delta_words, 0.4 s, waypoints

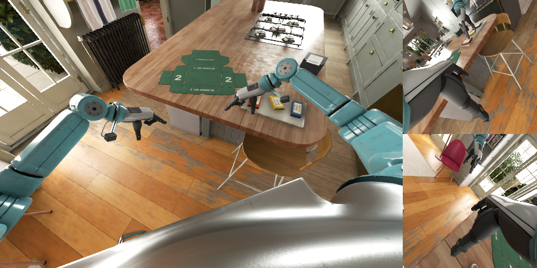R 167 461 451, -9 100 1, -99 -9 10, 72, tips 15 -12 123, 16 106 124, 6 44 75. L -197 461 347, 7 100 6, -79 9 -61, 72, tips 15 12 123, 16 -106 124, 6 -44 75. Base. Head -18 55. Camera 1475, 0 82 58, 100 0 0

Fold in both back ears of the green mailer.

R down 1 away 1 tipaway 0t500500500i500500500m500500501 L down 1 away 1 tipaway 0t500500500i500500500m500500501 B592510465
